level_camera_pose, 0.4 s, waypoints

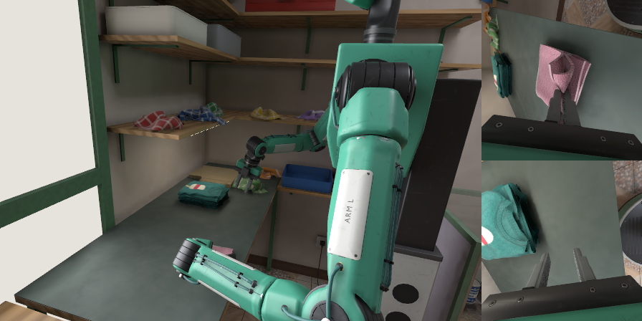R 29 455 1126, -25 96 12, 89 28 -37, 39. L -83 549 718, 8 64 76, -13 77 -63, 5. Base. Camera 1387, 1 28 96, 100 -5 0
R507614532475596512589528463039 L479637429508564576487577437005 B500500500

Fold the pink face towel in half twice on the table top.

L480637430508564576487577437005
